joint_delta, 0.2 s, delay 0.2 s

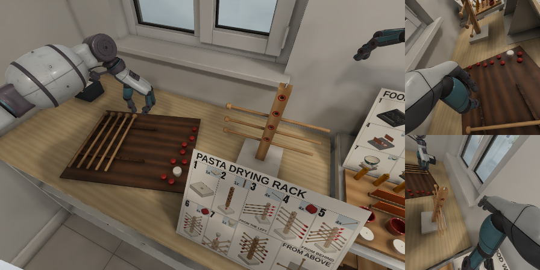R joints 109 66 -72 107 92 -68 2, 706 -295 426, 1 0 -100, 78 63 1, 119, tips 21 -44 130, 30 160 131, 5 160 132. L joints 69 60 -43 87 89 -79 -51, 706 444 163, -7 18 -98, -39 90 19, 18, tips 21 -39 153, 34 -77 155, 9 -77 155. Torso joints 484. Base. Head 17 48. Camera 189 23 686, 64 19 -74, 29 -96 0

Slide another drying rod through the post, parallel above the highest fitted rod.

R502500501500501498500500t500500500i500500500 L477492494383529477253499t500501500i500499500m500500500 T499 B500500500
